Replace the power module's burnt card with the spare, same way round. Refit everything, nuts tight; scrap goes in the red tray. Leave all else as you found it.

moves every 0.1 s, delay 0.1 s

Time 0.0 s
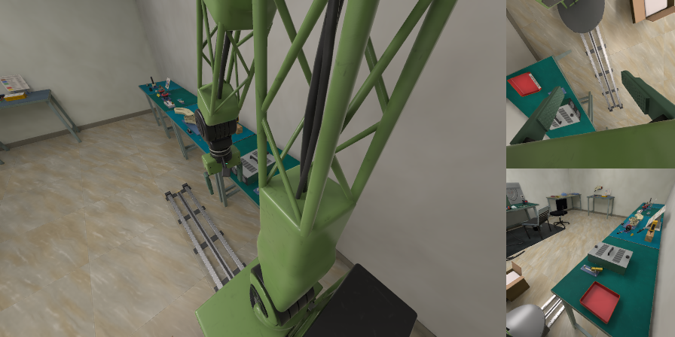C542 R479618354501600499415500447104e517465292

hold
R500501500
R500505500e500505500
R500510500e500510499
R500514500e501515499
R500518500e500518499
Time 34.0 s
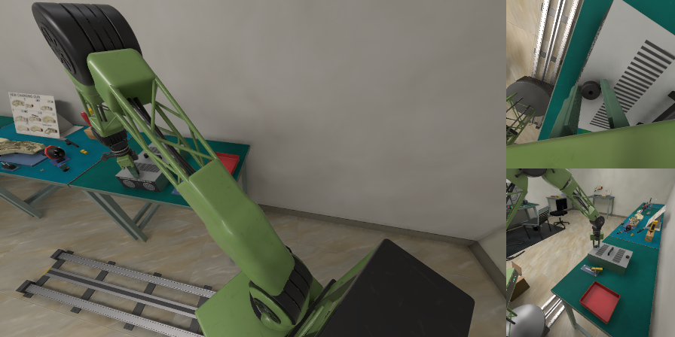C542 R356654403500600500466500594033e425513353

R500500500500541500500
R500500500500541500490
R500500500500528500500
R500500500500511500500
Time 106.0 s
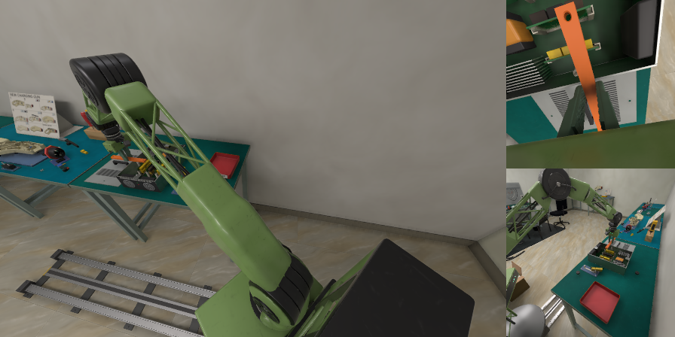C542 R327652431500600500482500402019e408540368

R446502499
R448507499
R454515500
R470530500
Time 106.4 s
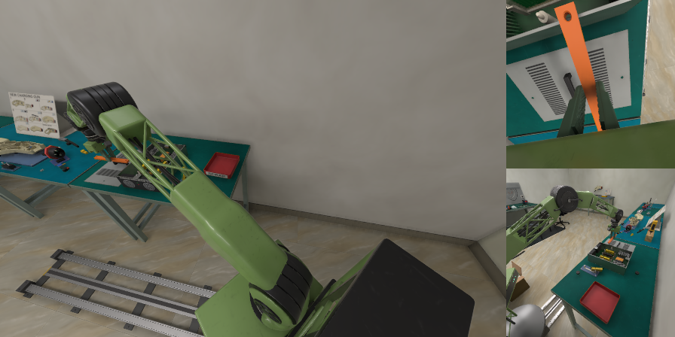C542 R307653430500600500482500402019e397554368

R486543500
R496541500
R499533500
R500523500
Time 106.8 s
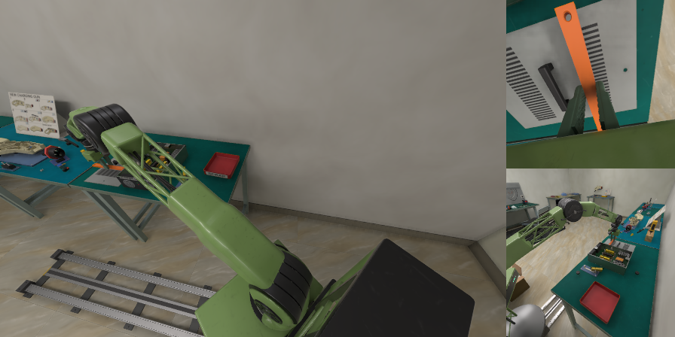C542 R298670430500600500482500402019e389570370

R500517500
R500509500
R500504500500500500513
hold
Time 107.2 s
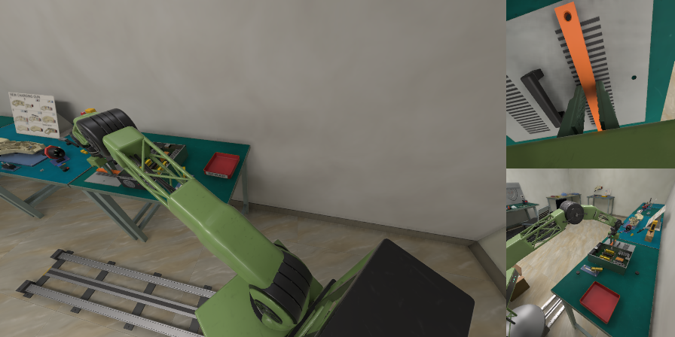C542 R298676430500600500482500402019e389572371

hold
hold
hold
hold
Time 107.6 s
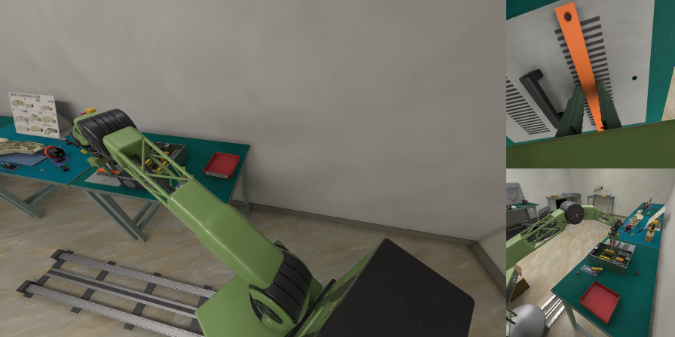C542 R298676430500600500482500402032e389572371

hold
hold
R501494500
R501487500500501500500
R502475500500508500500
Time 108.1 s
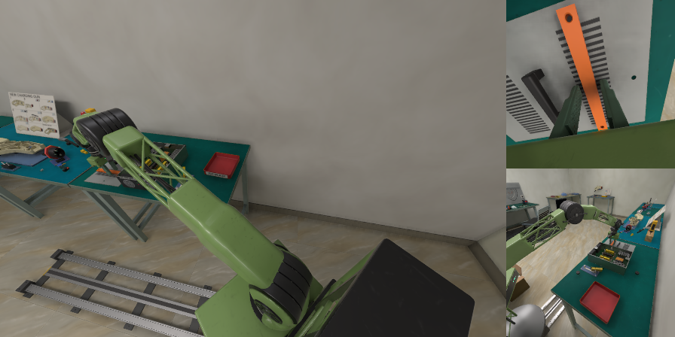C542 R298675430500600500482500402032e389571371

R505466500500517500500
R515460500500525500500
R526461500500530500500
R537469501500532500500
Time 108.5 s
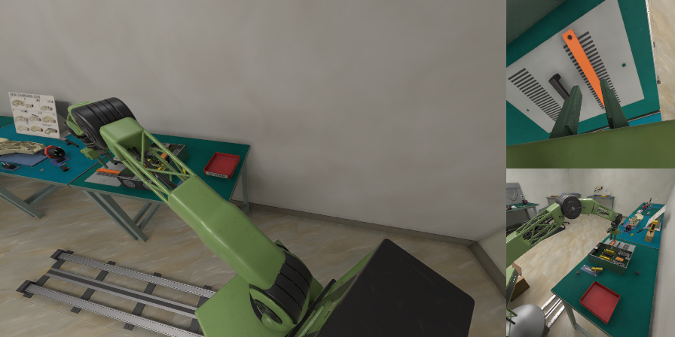C542 R304659430500600501450500413032e395558369

R546479501499531500500
R550489501499528500500
R551493501500526500500
R552494501500526499500
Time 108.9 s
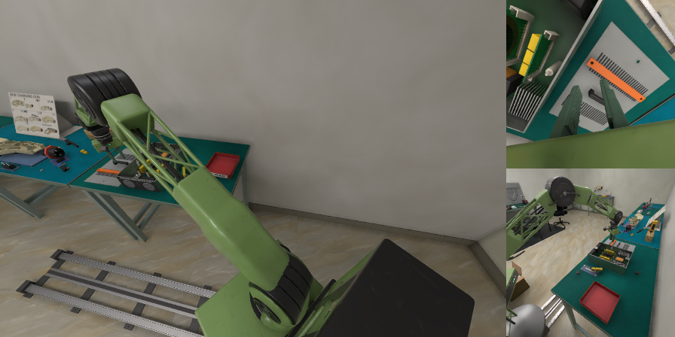C542 R322652431499600500421500439032e405543368

R552495501499526499500
R551495501499526500500
R551497501500527500500
R550503501500529499500
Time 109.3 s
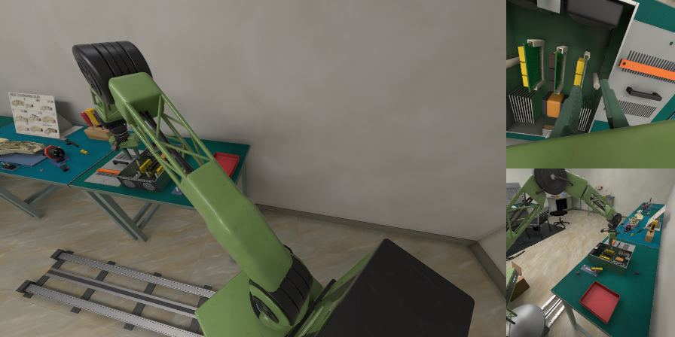C542 R345651431499600500403499474032e419528368

R545512500500530499500
R530522500500525500500
R514528500500517500500
R504529500499508499500
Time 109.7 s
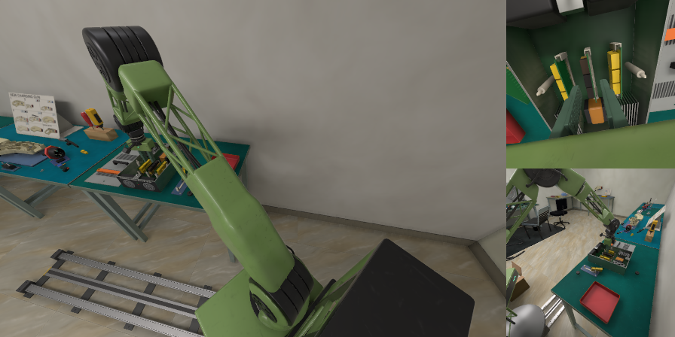C542 R361657431499600501401499513032e428521369

R501526500
R500518501500500500500
R500512500500500500468
R500505500
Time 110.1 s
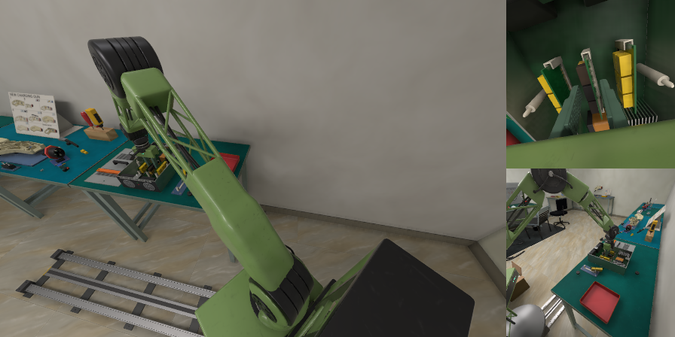C542 R361667431500600500402500517032e425526373

R500502500
R500500500
hold
hold
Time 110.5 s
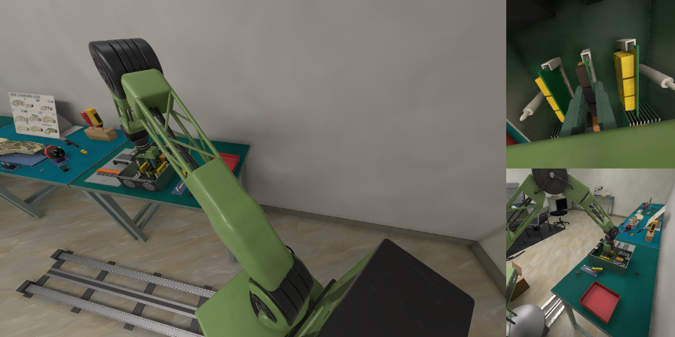C542 R361668431500600500402500518015e425527373

hold
hold
R500495500
R500491500
R500485500
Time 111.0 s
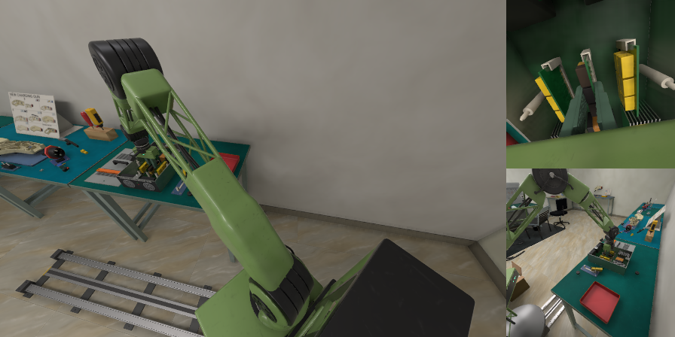C542 R361667431501600500402501518015e425527373

R500480500
R500480500
R500476500
R500473500
